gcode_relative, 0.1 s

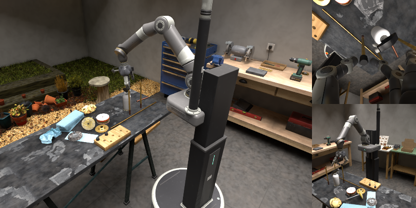R 606 155 273, -5 -13 -99, 79 -62 4, 31, tips 0 -28 175, 30 110 169, 0 26 178, -30 109 169. Base. Camera -718 991 1024, 66 -56 -51, -64 -77 3

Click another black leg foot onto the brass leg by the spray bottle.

G91 G1 X-0.1 Y-0.4 Z5.9 A0.0 B0.0 C0.0 S32.5
M100 (index) 0.0 2.8 -2.1
M100 (ring) 0.0 2.8 -2.0
